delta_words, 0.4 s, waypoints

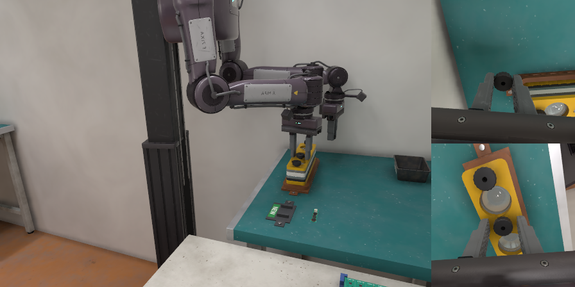R 247 358 950, 0 100 0, -79 0 61, 36. L 395 349 1098, 0 100 0, -56 0 -83, 24. Base. Camera 446, -2 31 95, 100 5 0

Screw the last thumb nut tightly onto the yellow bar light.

R right 0 tipaway 0 close 21 L right 0 close 9 B500500500
